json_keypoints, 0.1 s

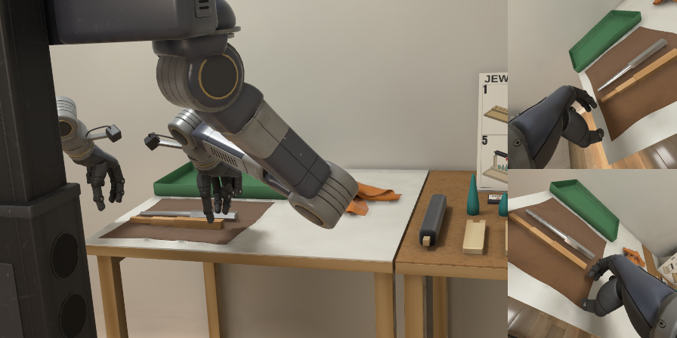R 437 -62 841, 1 0 -100, 100 0 1, 44, tips 15 17 124, 24 77 125, 7 76 126, -10 40 66, -21 39 59. L 444 196 855, 1 0 -100, -100 0 -1, 43, tips 15 -18 124, 24 -76 125, 6 -76 125, -10 -40 66, -21 -39 60. Base. Camera -895 -644 1281, 91 34 -24, 33 -94 -7
{"right": {"points": [435.9, -62.8, 961.2, 404.7, -62.3, 841.0, 468.9, -62.5, 841.5], "thumb": [15.1, 17.3, 124.4], "index": [24.0, 76.6, 125.4], "middle": [6.6, 76.3, 125.8], "ring": [-10.3, 39.9, 66.1], "little": [-21.1, 39.1, 59.3]}, "left": {"points": [443.6, 196.5, 975.2, 412.6, 196.3, 855.1, 475.9, 196.4, 855.4], "thumb": [15.2, -17.7, 124.2], "index": [23.6, -75.9, 125.5], "middle": [6.0, -76.2, 125.2], "ring": [-9.9, -39.8, 65.8], "little": [-21.4, -39.5, 59.6]}, "base": [0.0, 0.0, 0.000]}

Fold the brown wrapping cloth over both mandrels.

{"right": {"points": [432.9, -67.8, 938.9, 400.3, -67.7, 819.1, 464.6, -68.1, 818.8], "thumb": [15.2, 17.2, 124.4], "index": [24.0, 76.7, 125.3], "middle": [6.6, 76.4, 125.7], "ring": [-10.4, 39.9, 65.5], "little": [-20.7, 39.1, 59.3]}, "left": {"points": [436.5, 188.0, 956.5, 405.1, 187.9, 836.4, 468.5, 187.9, 836.6], "thumb": [15.3, -17.4, 124.5], "index": [23.6, -75.3, 125.6], "middle": [6.3, -75.9, 125.3], "ring": [-10.0, -39.8, 65.3], "little": [-20.9, -39.7, 59.9]}, "base": [-0.1, -0.1, 0.000]}
